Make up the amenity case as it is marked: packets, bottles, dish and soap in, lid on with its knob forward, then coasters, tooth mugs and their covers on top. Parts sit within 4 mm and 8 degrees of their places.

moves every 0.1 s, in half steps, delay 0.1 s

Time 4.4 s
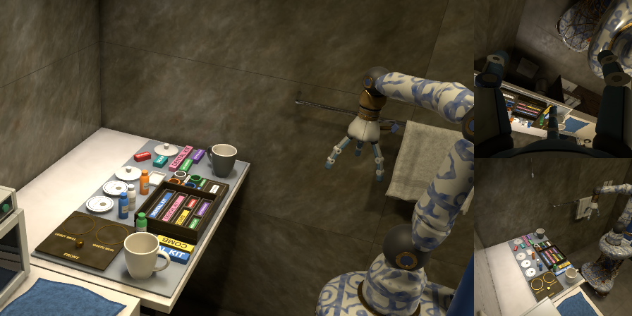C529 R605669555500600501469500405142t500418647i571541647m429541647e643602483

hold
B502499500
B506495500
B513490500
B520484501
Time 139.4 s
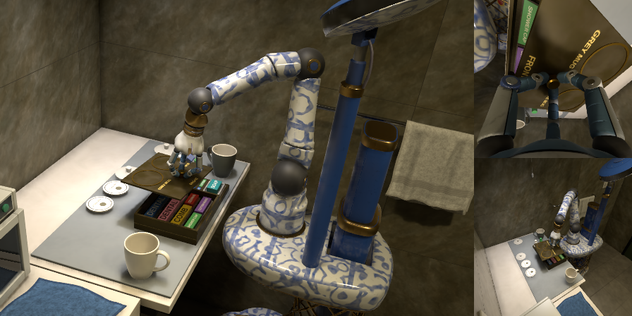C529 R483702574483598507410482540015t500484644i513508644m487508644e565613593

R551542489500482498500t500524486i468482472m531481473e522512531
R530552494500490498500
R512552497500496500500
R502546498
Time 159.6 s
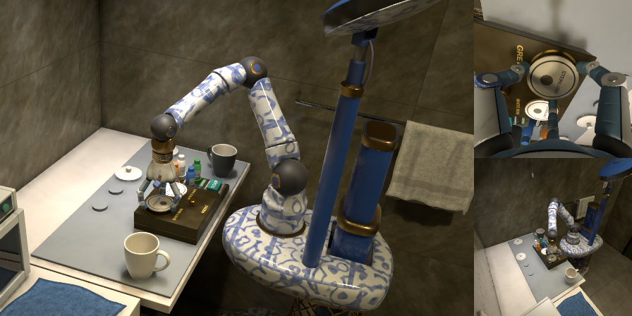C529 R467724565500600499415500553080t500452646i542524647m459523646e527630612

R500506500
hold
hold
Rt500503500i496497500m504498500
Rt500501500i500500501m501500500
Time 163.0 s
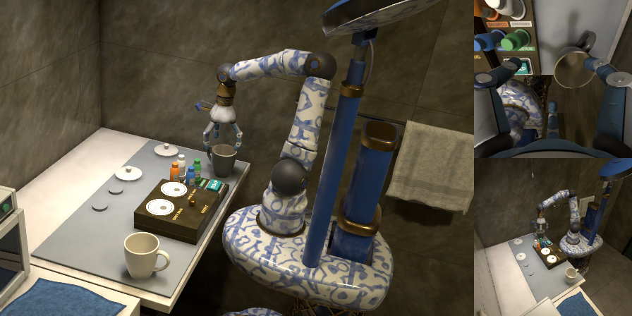C529 R511707642499600498578502563107t500438647i553530647m447531646e576618602

R512526527502518498500
R502520506
R500512500
R500506500
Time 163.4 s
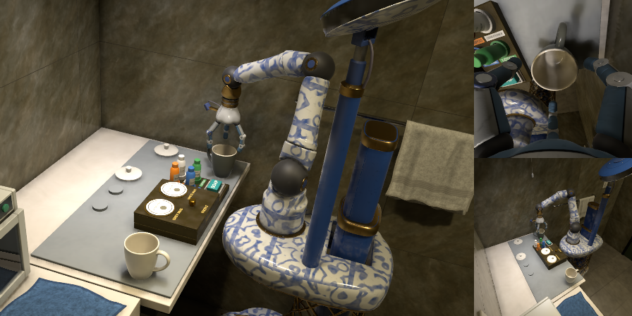C529 R515712650499600499588501547107t500438647i553530647m447531646e576619606

R498504500
hold
hold
hold
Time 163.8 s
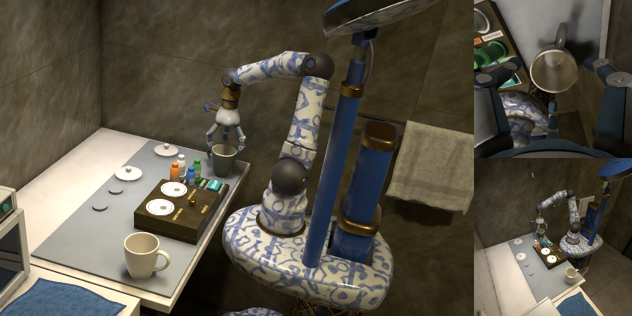C529 R514713650500600499588501547107t500438647i553530647m447531646e576619606

R500512502
R502524504502502500500
R502530504
R500532500t500502500i499500500m501499500
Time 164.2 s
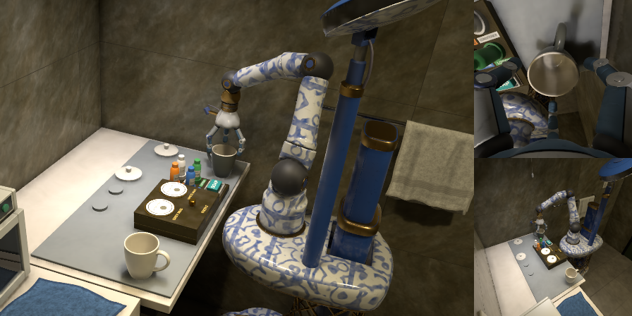C529 R515717651500600500588500547107t500438647i553530647m447531646e575620607

R500530500
R500524500
R500514500
R500504500
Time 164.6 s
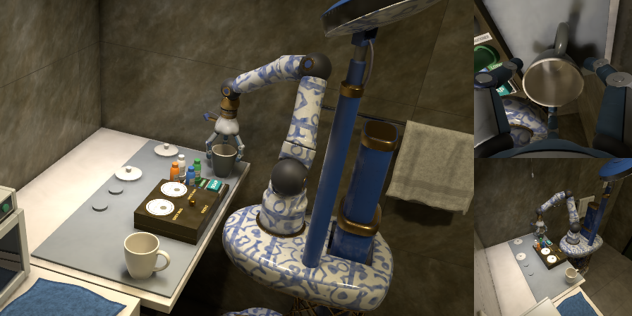C529 R515723650500600500588500547105t500440646i553531647m448530646e575621610

hold
Rt500502500i498499500m503499500
Rt500507500i493496500m508496500
Rt500511500i490494500m511494500
Rt500509500i490494500m510494500
Rt500506500i496498500m504497500
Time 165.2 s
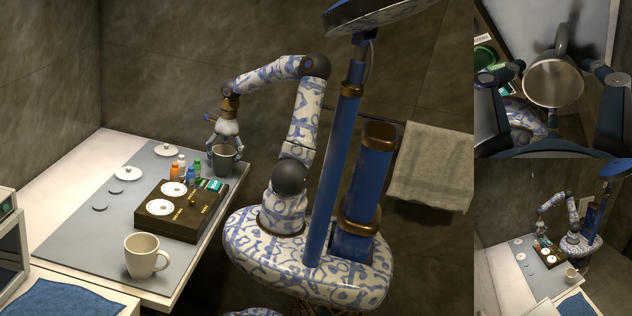C529 R515723651499600500588500547091t500447647i547527647m454526646e575621611

Rt500496500i497498500m504498500
Rt500504500i486492498m515492498
Rt500513499i476486495m524486495
Rt500517498i473485493m527485493
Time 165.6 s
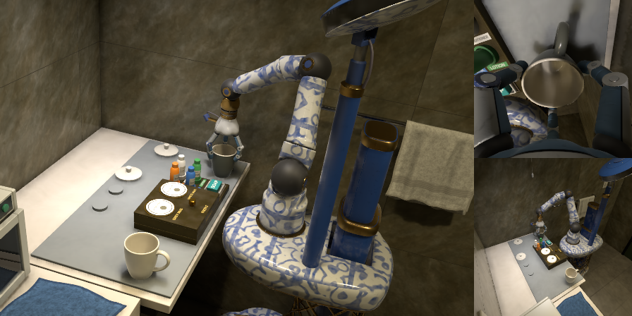C529 R515723651499600500588500547085t500448647i544525647m457524646e575621611

Ri474487494
Rm526487494
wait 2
R500474500
R500446500
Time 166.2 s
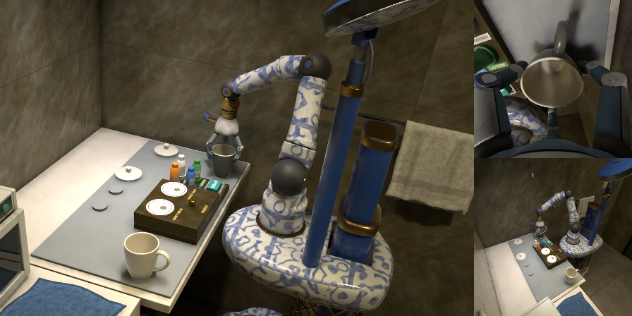C529 R515722651500600500588500547082t500449647i543523647m458523646e575621611

R500418498500498502500
R498400496500494502500
R489398481500478500500e507484460
R478408465500456498500e512492475
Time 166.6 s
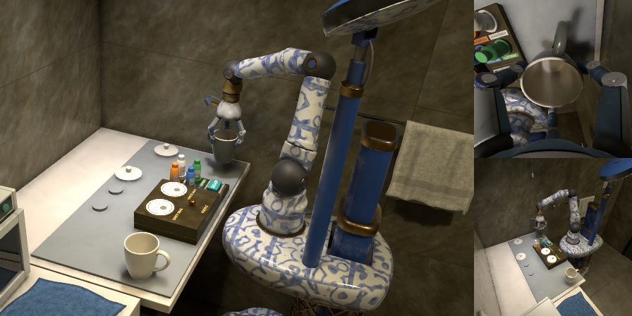C529 R514704650499600501586501550082t500449647i543524647m458523646e576617602

R473430450500440498500e515498489
R470452442500432500500e518504505
R468468440498428500500e517510517
R468480440498428500500e510514525
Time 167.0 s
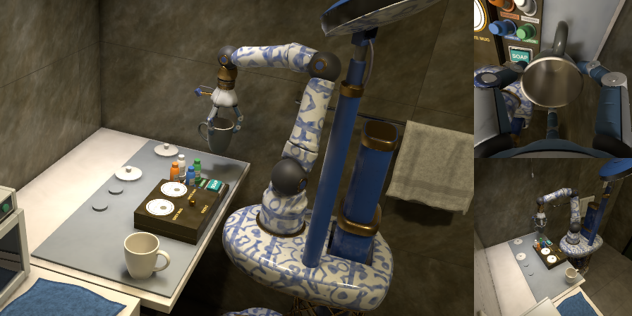C529 R508691639499600501556500583082t500449647i543523647m458523646e579616598

R466486440498428500500e506514530
R466490440498428500500e500514532
R468492440500428500500e494512534
R468494440500428502500e490512533
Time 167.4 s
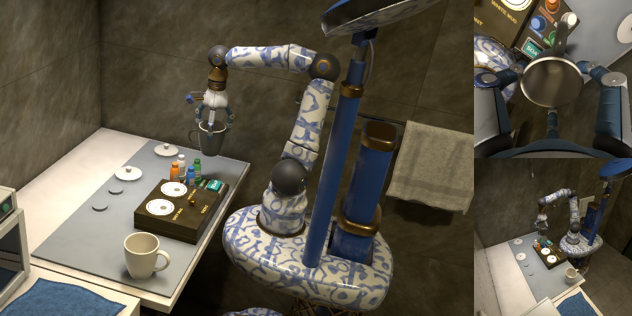C529 R501688626499600500505500600082t500449647i543523647m458523646e580619604

R468494440498428502500e484512533
R468494440498428500500e476514533
R468492440500428500500e470514532
R468492442500430500500e464512528
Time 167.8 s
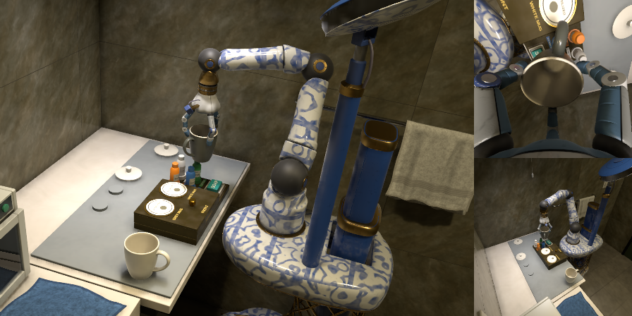C529 R494687613499600500452499588082t500449647i543523647m458523646e576622611

R468494440498430500500e458512527
R466494440498428500500e454512525
R468494440500428500500e450512523
R468494440500430500500e449512519
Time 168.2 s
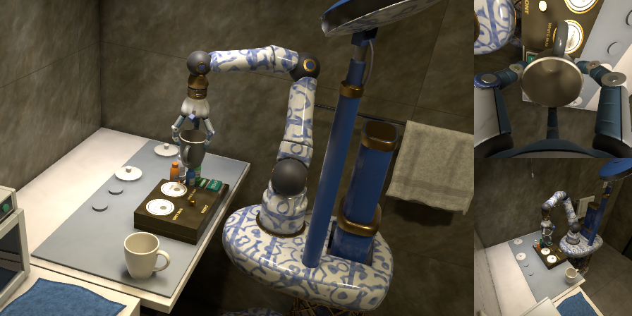C529 R486686600500600500414500551082t500449647i543523647m458523646e567624617

R468492440498430502500e445514516
R468492442498428500500e441514514
R468494442500428500500e437514510
R468496440500430500500e435516506
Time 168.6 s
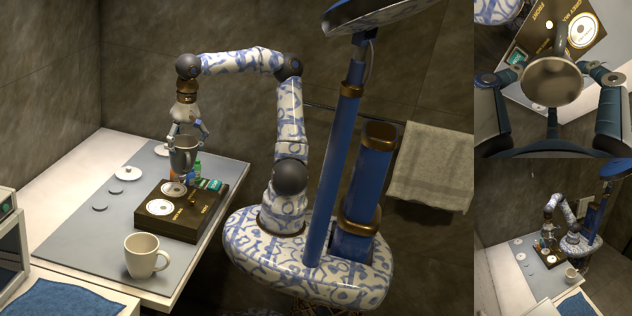C529 R479685587500600500400500500082t500449647i543523647m458523646e555627620

R468498438500430500500e434518502
R468504440500430502500e432522500
R468514440500428502500e430524498
R470528444500430500500e430528498
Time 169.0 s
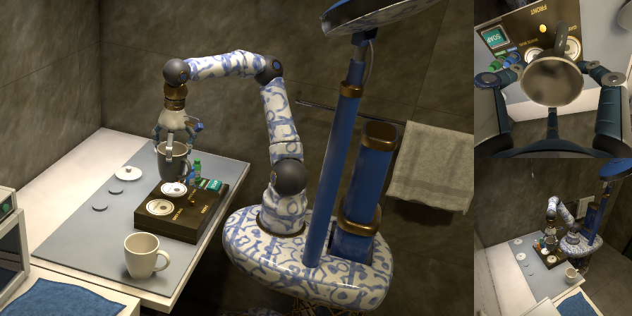C529 R472686574499600500414500449082t500449647i543523647m458523646e540631621

R475550452498444500500e440530500
R482566467498460500500e454532505
R491554483500478502500e474522506
R498532494i474486494m526488494
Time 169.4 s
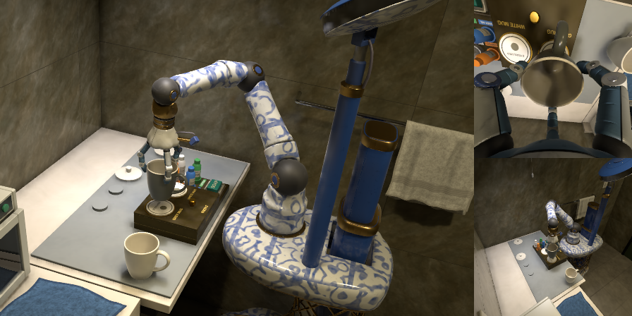C529 R467698565500600500439500420082t500449647i543524647m458523646e527637621

R502514500
R502506502
hold
R500500500
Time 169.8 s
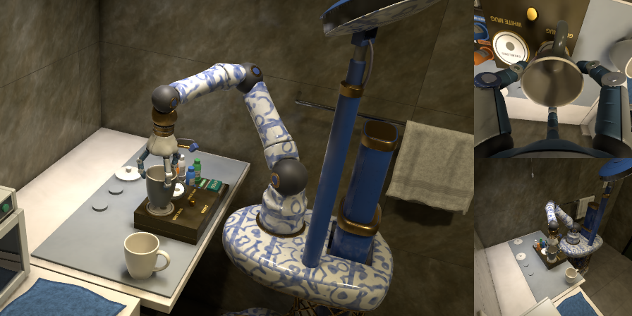C529 R467701565499600500440500420082t500449647i543523647m459523646e526638621

hold
hold
hold
R502506500498502498500
R502516502
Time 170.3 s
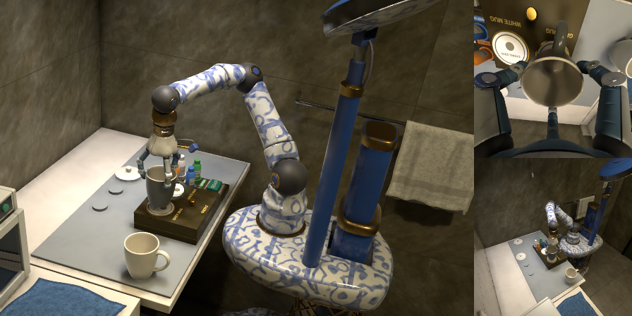C529 R467702565499600500440499420082t500449647i543523647m459523646e526639621

R502518502500500498500
R502514500
hold
hold
